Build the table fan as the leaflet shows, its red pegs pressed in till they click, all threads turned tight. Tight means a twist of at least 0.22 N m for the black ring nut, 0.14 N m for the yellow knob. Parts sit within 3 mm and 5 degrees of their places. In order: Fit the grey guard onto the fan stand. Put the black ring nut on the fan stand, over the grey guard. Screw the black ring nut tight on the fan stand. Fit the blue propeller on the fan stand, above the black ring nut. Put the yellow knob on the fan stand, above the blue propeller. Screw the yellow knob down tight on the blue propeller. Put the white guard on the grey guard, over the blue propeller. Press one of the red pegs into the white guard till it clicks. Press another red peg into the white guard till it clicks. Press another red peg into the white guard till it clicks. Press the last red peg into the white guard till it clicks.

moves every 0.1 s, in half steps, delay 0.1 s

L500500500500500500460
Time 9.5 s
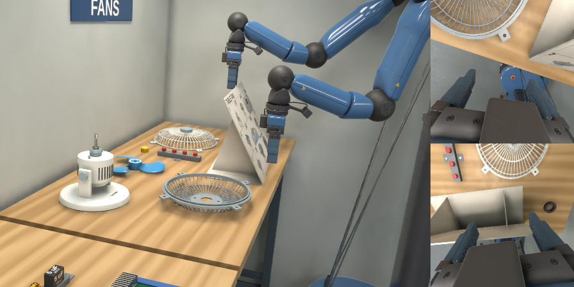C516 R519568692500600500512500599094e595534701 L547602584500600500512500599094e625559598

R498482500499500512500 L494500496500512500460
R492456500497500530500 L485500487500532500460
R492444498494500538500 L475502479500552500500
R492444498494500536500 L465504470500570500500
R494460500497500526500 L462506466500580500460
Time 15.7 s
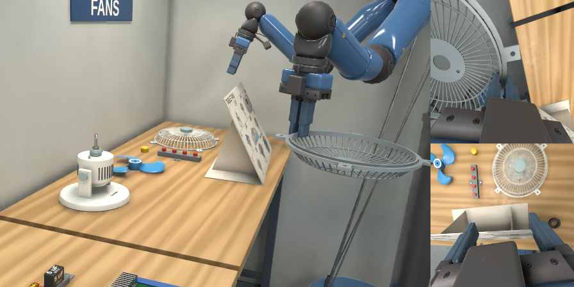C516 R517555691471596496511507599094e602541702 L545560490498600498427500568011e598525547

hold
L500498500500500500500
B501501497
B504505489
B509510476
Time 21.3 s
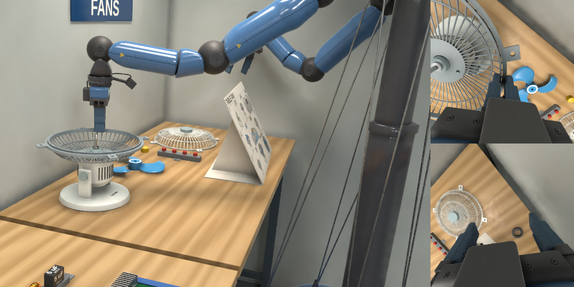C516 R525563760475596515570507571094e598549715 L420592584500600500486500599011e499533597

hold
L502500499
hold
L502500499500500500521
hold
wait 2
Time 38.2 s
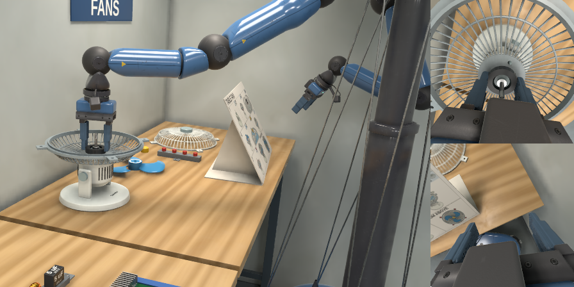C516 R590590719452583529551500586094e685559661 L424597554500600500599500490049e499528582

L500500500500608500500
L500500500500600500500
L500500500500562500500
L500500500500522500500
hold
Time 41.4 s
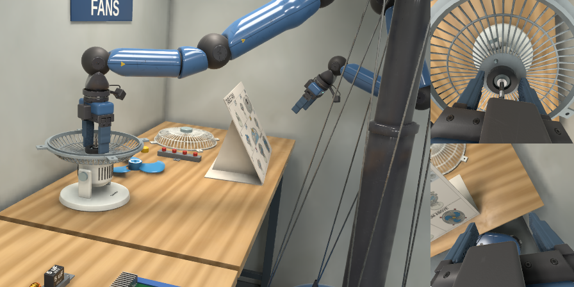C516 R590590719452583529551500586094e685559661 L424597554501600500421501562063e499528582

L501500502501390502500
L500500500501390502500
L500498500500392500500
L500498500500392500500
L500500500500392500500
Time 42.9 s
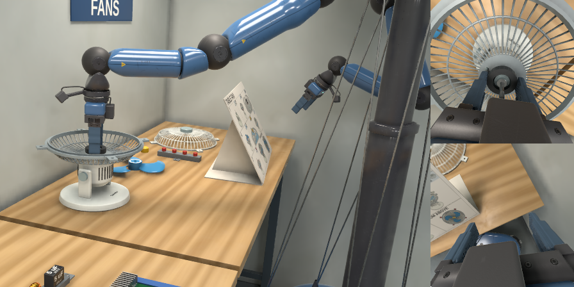C516 R590590719452583529551500586094e685559661 L424597554500600500511500401053e499528582

L500500500500606500500
L501500502500608500500
L501500502500608500500
L501500502500608500500
L501500502500608500500
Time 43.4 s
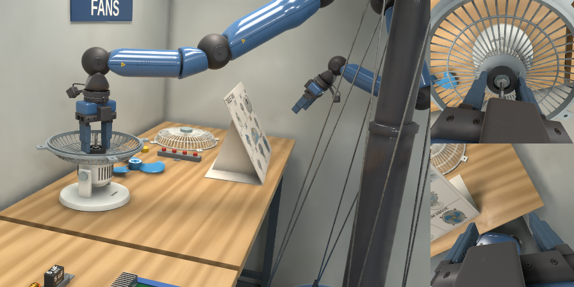C516 R590590719452583529551500586094e685559661 L424597554500600500425500433053e499528582

L501500502500608500500
L501500502500610500500
L500500500500610500500
L500500500500608500500
L500500500500608500500
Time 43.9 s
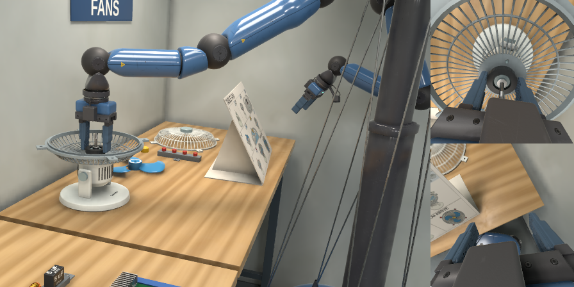C516 R590590719452583529551500586094e685559661 L424597554500600500405500531053e499528582

L501500502500608500500
L501500502500608500500
L501500502500608500500
L500500500500610500500
L500500500500610500500
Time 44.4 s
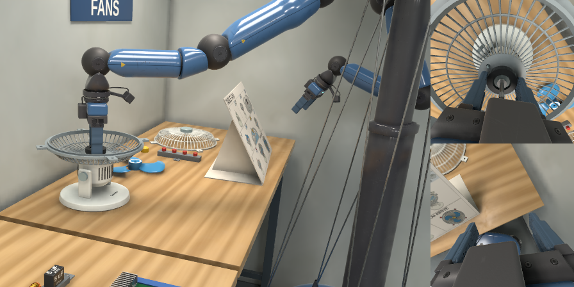C516 R590590719452583529551500586094e685559661 L424597554500600500479500598053e499528582

L500500500500608500500
L500500500500608500500
L500500500500608500500
L500500500500610500500
L500500500500610500500
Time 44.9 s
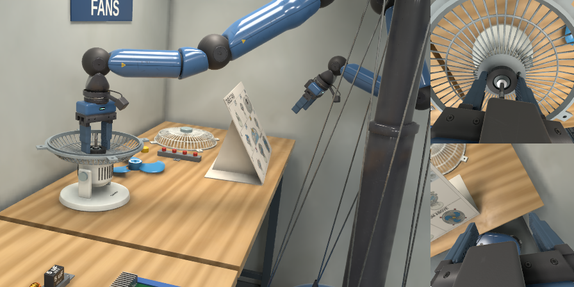C516 R590590719452583529551500586094e685559661 L424597554500600500574500567053e499528582

L500500500500608500500
L500500500500608500500
L500500500500608500500
L500500500500608500500
L500500500500608500500
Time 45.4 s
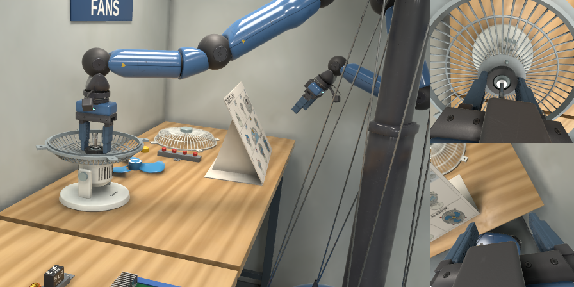C516 R590590719452583529551500586094e685559661 L424597554500600500595500470053e499528582

L500500500500602500500
L500500500500564500500
hold
hold
hold
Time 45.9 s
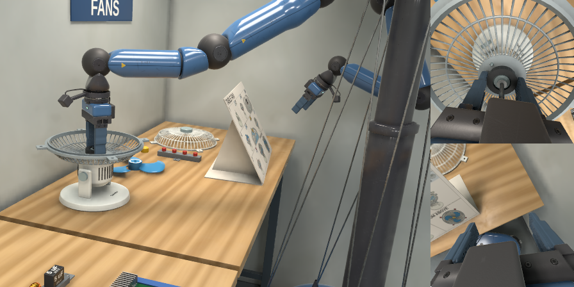C516 R590590719452583529551500586094e685559661 L424597554500600500554500416053e499528582

L500500500500500500510
hold
hold
hold
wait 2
L501498502498476501500
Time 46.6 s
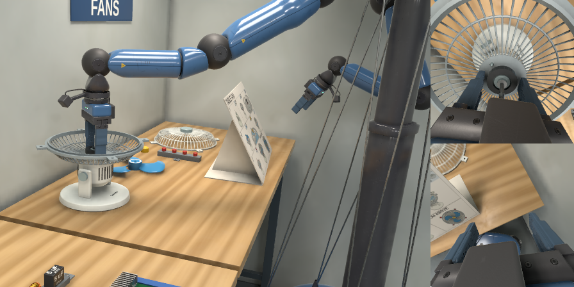C516 R590590719452583529551500586094e685559661 L424598554500600500554500416063e499528582

L501498502498432501500
L500500500500402500500
L500500500502392499500
L500500500500390500500
L500500500500392500500
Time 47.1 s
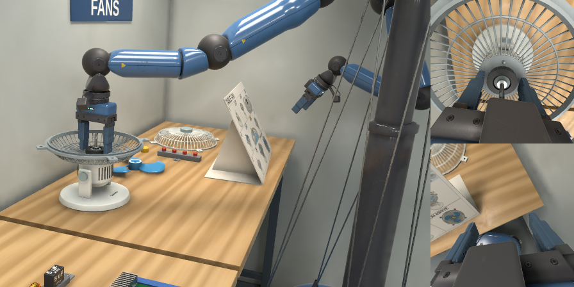C516 R590590719452583529551500586094e685559661 L424597554500600500597500477063e499528582

L500500500500392500500
L500498500500392500500
L500498500500392500500
L500498500500390500500
L502500499500392500500
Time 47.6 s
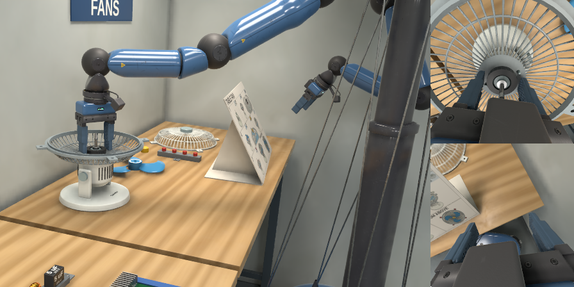C516 R590590719452583529551500586094e685559661 L424597554500600500569500572063e499528582

L503500500500392500500
L500500500500392500500
L500500500500392500500
L500498500500390500500
L501500502500392500500
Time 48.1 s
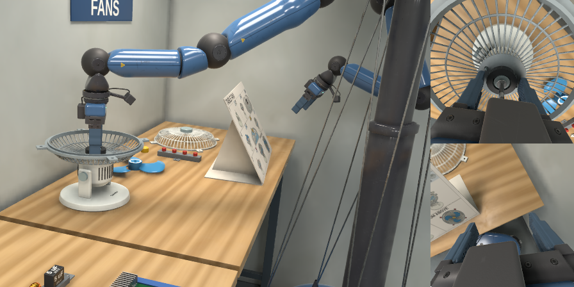C516 R590590719452583529551500586094e685559661 L424598554501600500472500596063e498527582

L500500500500392500500
L500500500500392500500
L500498500500392500500
L501500502500392500500
L500500500500390500500
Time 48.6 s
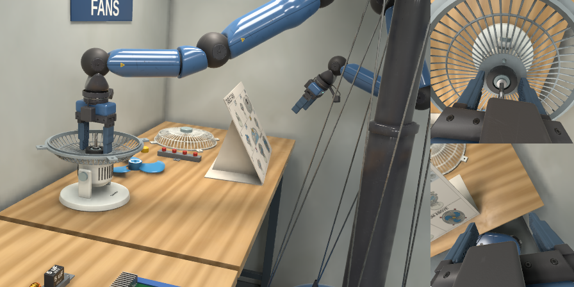C516 R590590719452583529551500586094e685559661 L424597554501600500403501524063e498527582

L500500500500392500500
L500498500500392500500
L500500500500390500500
L500500500498392501500
L500498500498392501500
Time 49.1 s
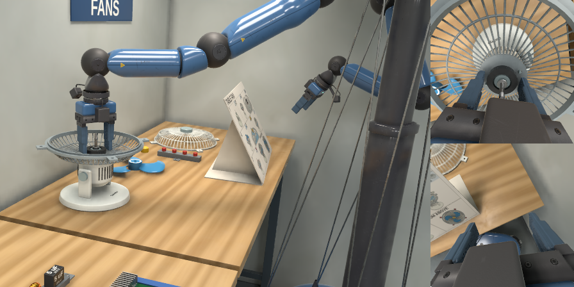C516 R590590719452583529551500586094e685559661 L424598554500600501430501428063e498527581

L500498500500392500500
L500498500500392500500
L500500500500416500474
L500500500500460500500
hold
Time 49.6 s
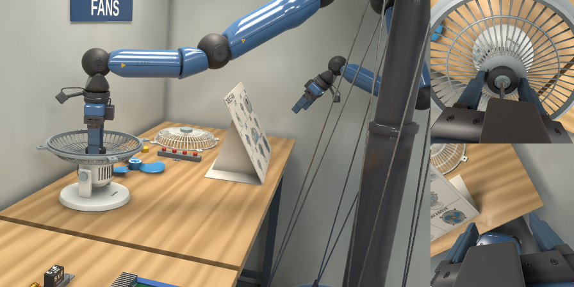C516 R590590719452583529551500586094e685559661 L424598554500600500512500401063e499528582

hold
L501500502
hold
L501500502500526500500
L501500502500570500500
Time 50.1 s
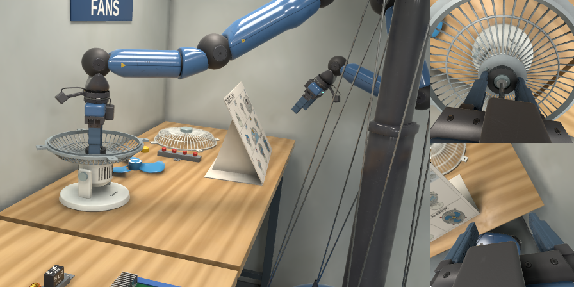C516 R590590719452583529551500586094e685559661 L424597554500600500511500401050e499528582

L501500502500598500500
L501500502500606500500
L501500502500608500500
L501500502500610500500
L500500500500610500500
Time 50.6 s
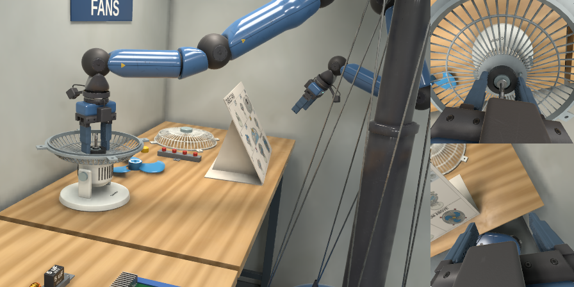C516 R590590719452583529551500586094e685559661 L424598554500600500419500442050e499528582

L500500500500608500500
L500500500500608500500
L500500500500608500500
L500500500500608500500
L500500500500610500500
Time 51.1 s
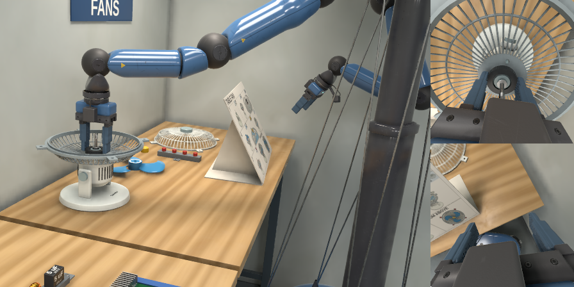C516 R590590719452583529551500586094e685559661 L424598554500600500405500531050e498527582

L500500500500610500500
L500500500500608500500
L500500500500608500500
L500500500500608500500
L500500500500608500500
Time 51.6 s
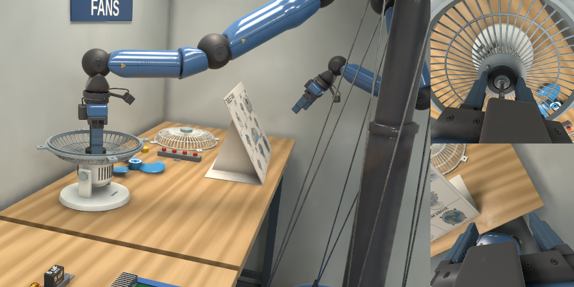C516 R590590719452583529551500586094e685559661 L425598554500600500479500598050e499528582

L500500500500608500500
L498500501500610500500
L498500501500610500500
L498500501500608500500
L498500501500608500500
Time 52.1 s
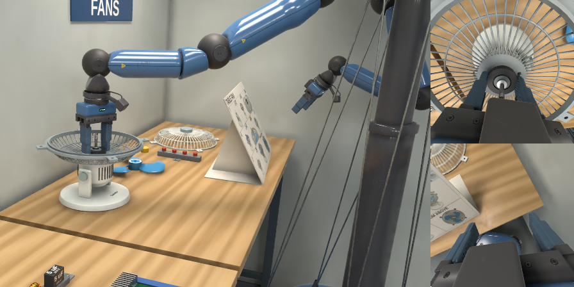C516 R590590719452583529551500586094e685559661 L424598554500600500574500567050e499528582

L498500501500608500500
L501500502500608500500
L501500502500608500500
L501500502500610500500
L501500502500610500500
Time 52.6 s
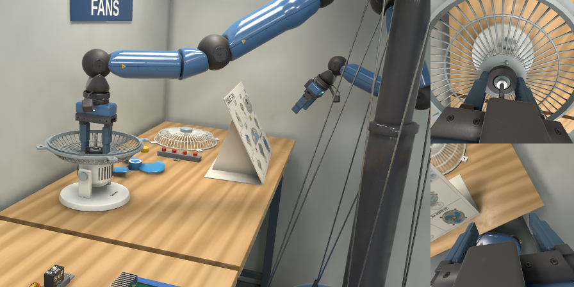C516 R590590719452583529551500586094e685559661 L424598554500600500595500470050e499528582

L501500502500608500500
L501500502500582500500
L501500502500540500500
hold
hold
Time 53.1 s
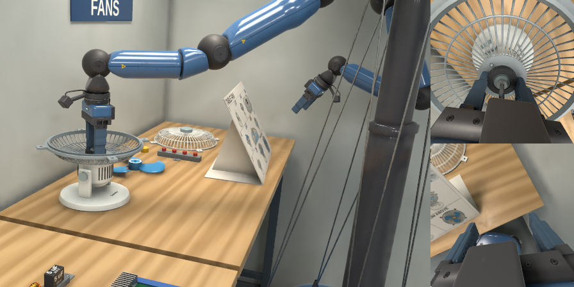C516 R590590719452583529551500586094e685559661 L424598554499600500554500416050e499528582

L501500502500500500513
hold
hold
hold
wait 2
L500498500500492500500
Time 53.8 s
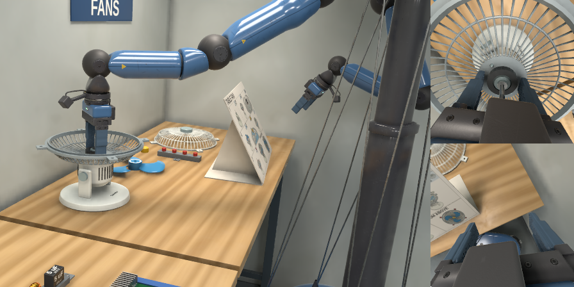C516 R590590719452583529551500586094e685559661 L424598555499600500553500415063e499528582

L499498498500456500500
L499500498500418500500
L500500500500402500500
L500498500500398500500
L500498500500398500500
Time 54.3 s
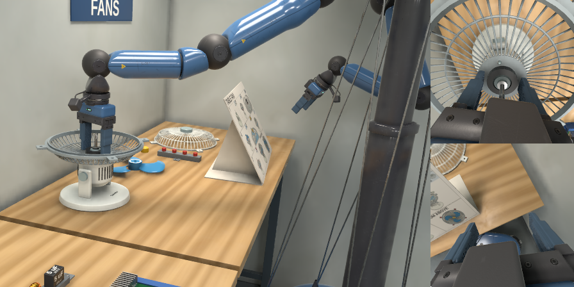C516 R590590719452583529551500586094e685559661 L424598554499600500589500453063e499528582

L502500499500398500500
L503500500500398500500
L501500502500398500500
L500500500500398500500
L500498500500398500500
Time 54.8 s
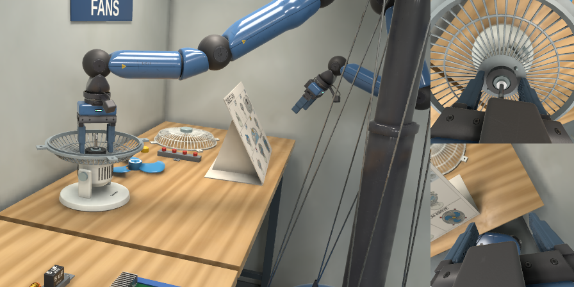C516 R590590719452583529551500586094e685559661 L424598554500600499588501548063e499528582

L500498500500398500500
L500500500500406500497
L500500500500442500500
L500498500500480500500
hold
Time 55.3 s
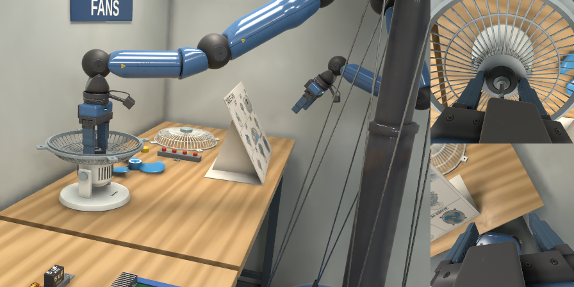C516 R590590719452583529551500586094e685559661 L424598554500600499523501597063e499528582

L500500500500500500497
hold
L500498500500500500497
hold
L500500500500500500497
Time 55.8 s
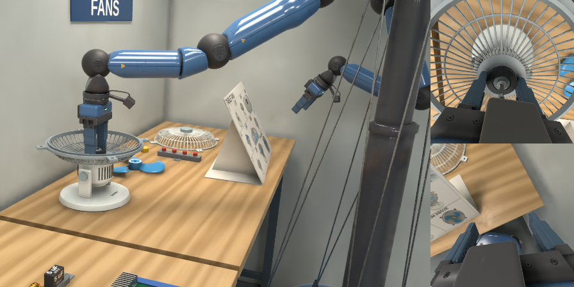C516 R590590719452583529551500586094e685559661 L424598554500600499521501598054e499528582

hold
L501500502500500500497
hold
L501500502500508500500
L500500500500540500500
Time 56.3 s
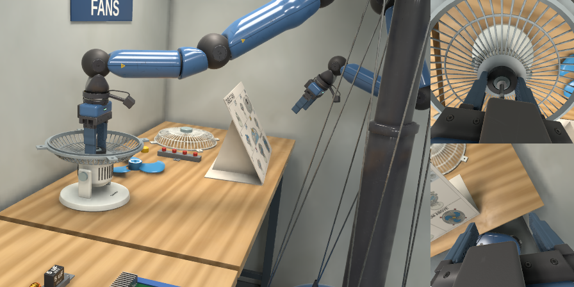C516 R590590719452583529551500586094e685559661 L424598554500600499521501598051e499528582

L500500500500572500500
L500500500500588500500
L500500500500590500500
L500500500500590500500
L500500500500590500500
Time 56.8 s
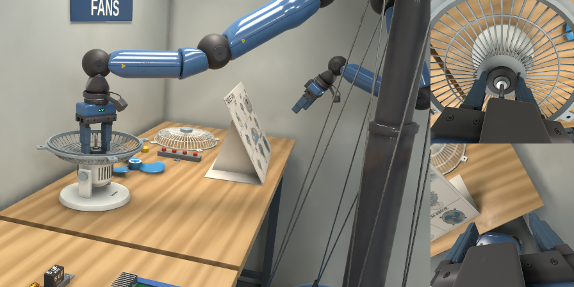C516 R590590719452583529551500586094e685559661 L424598554500600499576501565051e499528582

L500500500500590500500
L500500500500590500500
L500500500500590500500
L500500500500586500500
L500500500500554500500
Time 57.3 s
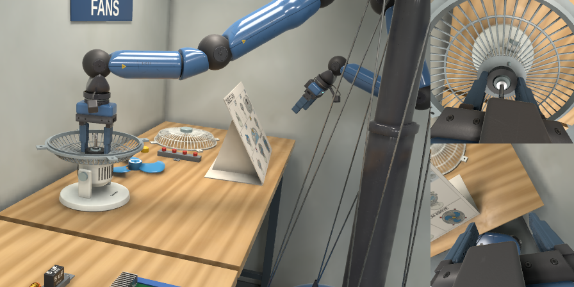C516 R590590719452583529551500586094e685559661 L424598554499600500599501485053e499528582

L500500500500520500500
hold
hold
L500500500500524500507
L500500500500544500500
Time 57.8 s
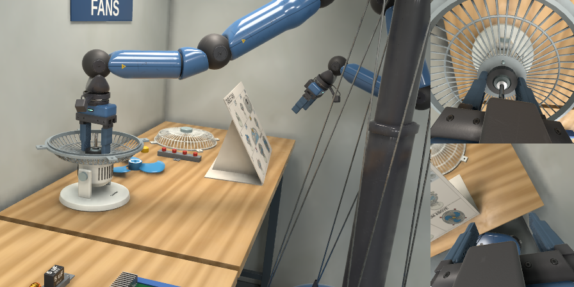C516 R590590719452583529551500586094e685559661 L424598554500600500593500463053e499528582

L500500500500534500500
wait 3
L500498500500500500507
hold
hold
L500498500500524500500
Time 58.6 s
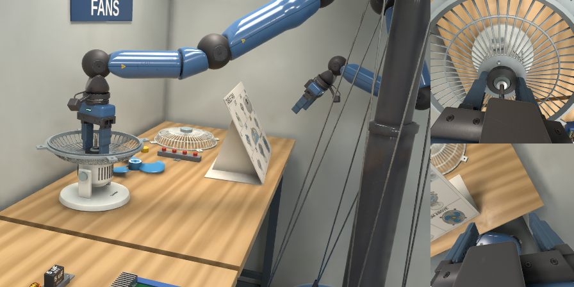C516 R590590719452583529551500586094e685559661 L424598554500600500582500443052e499528582

L500498500500542500500
L500498500500530500500
L500498500498512501507
hold
L501500502500502500500
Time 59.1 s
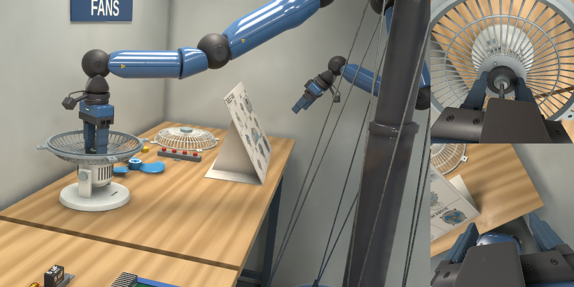C516 R590590719452583529551500586094e685559661 L424598554500600500570500428050e499528582

hold
hold
L501500502500524500500
L501500502500542500500
L500500500500532500507
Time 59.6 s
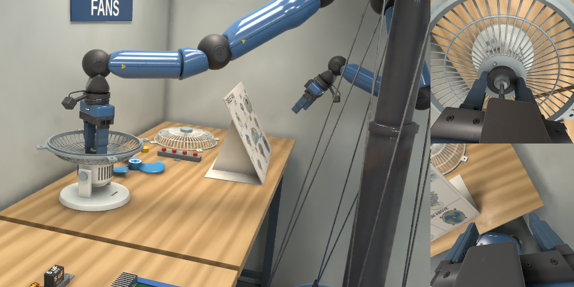C516 R590590719452583529551500586094e685559661 L424598554500600500565500424051e499528582

L500498500500514500507
hold
hold
hold
hold
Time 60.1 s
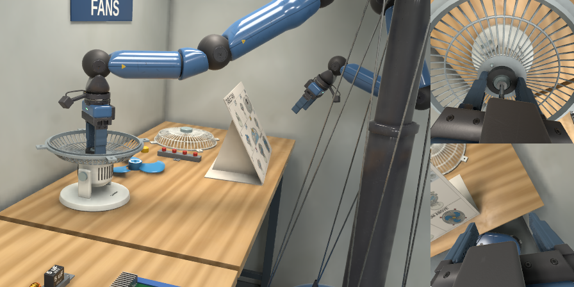C516 R590590719452583529551500586094e685559661 L424598554500600500555500416052e499528582

hold
L500498500500502500514
hold
L500500500
hold
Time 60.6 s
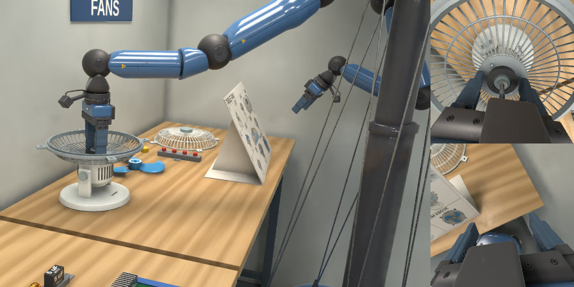C516 R590590719452583529551500586094e685559661 L424598554500600500554500416066e499528582

hold
hold
L500470500
L501440502500498500495
L497420510500486500500
L494414519499468498500
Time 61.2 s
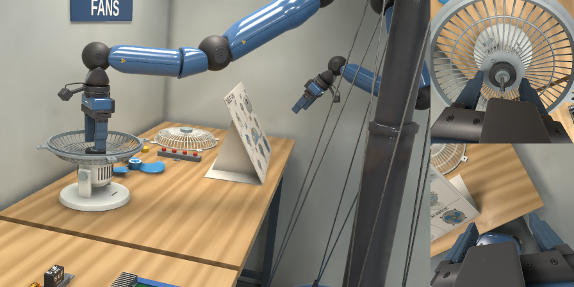C516 R590590719452583529551500586094e685559661 L424592554499600500554500416066e500529582

L487438534498442497500
L481472546496420498500
L482492550494410499500
L485502551494408499500
L489506550494408499500
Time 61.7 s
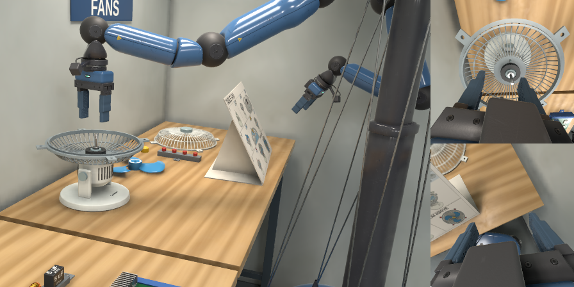C516 R590590719452583529551500586094e685559661 L420578564501600497592498461061e496527587

L492504547494408502500
L497504547494408502500
L497506547494406502500
L497506547492406503500
L500508547491408504500
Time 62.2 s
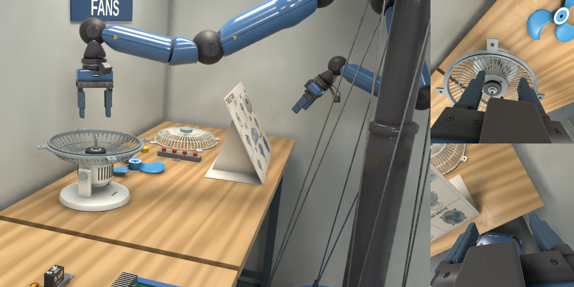C516 R590590719452583529551500586094e685559661 L418580578505600494588499547061e494526595

L504510549491408504500
L507512547491408504500
L510512545489408505500
L513514545489408505500
L514516544489410508500
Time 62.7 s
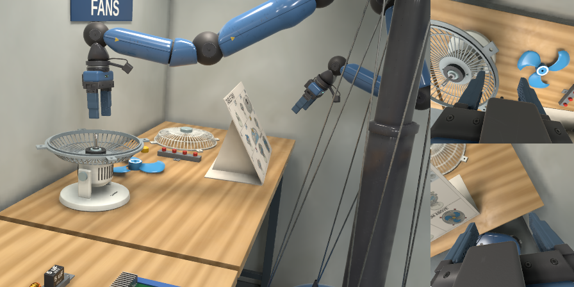C516 R590590719452583529551500586094e685559661 L419583591508599489519509598061e494528603

L517520544489410508500
L520524542489408508500
L522526541487408509500
L525528538485410511500
L527530537485410511500
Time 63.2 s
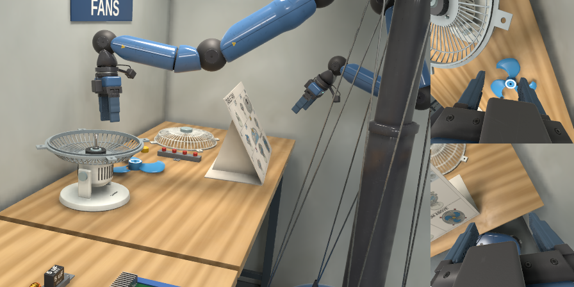C516 R590590719452583529551500586094e685559661 L425589603511598486436518575061e498533610

L531534539487410512500
L533536538485410513500
L535538539485408513500
L537538537483408515500
L541542537483410515500
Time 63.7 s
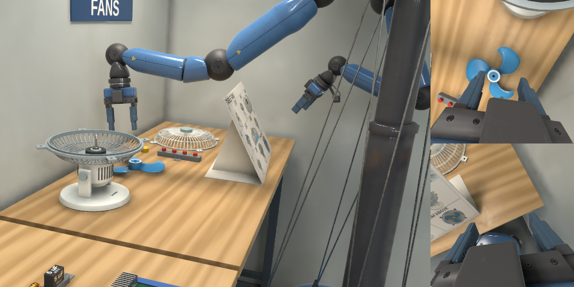C516 R590590719452583529551500586094e685559661 L433599614513598482401513497061e505541615

L542544534483416515500
L528548522489446508500
L511548509495478504500
L503530500
hold
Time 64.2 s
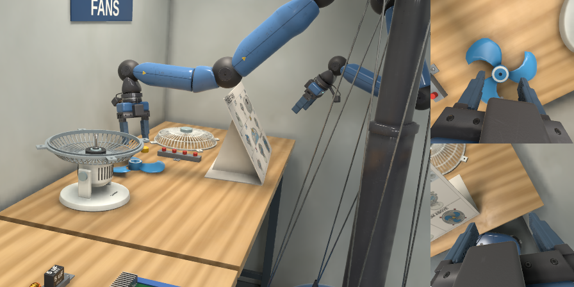C516 R590590719452583529551500586094e685559661 L442612621516596479420500440061e511546619

hold
hold
L503520500
L504542499
L502550499
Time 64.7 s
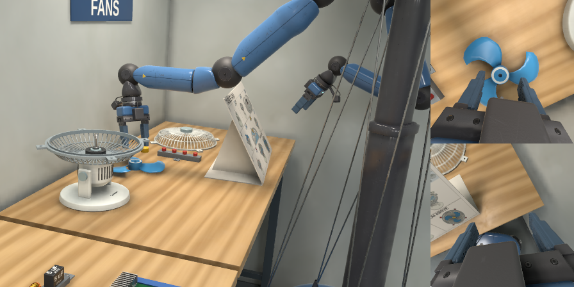C516 R590590719452583529551500586094e685559661 L442615621515597479420500440061e510546619

L500548500
L500538500
L500526500
L498512501
hold
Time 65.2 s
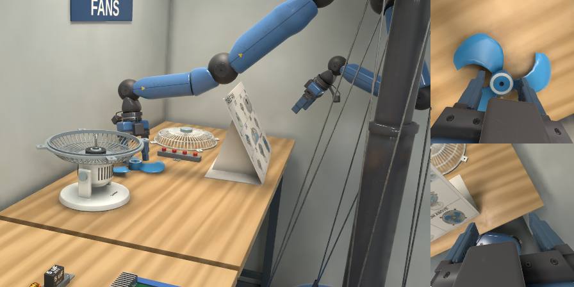C516 R590590719452583529551500586094e685559661 L442626621516597479420500440061e507543620

hold
L502498499500502500468
hold
L500500500
hold
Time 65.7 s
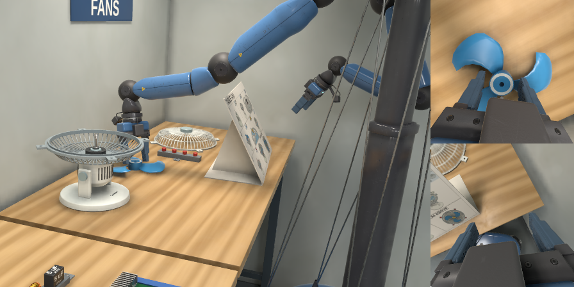C516 R590590719452583529551500586094e685559661 L442626621515597479419500441050e507543620

hold
hold
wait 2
L497472500503500500500
L490440500504500502500
L472416495508504504500
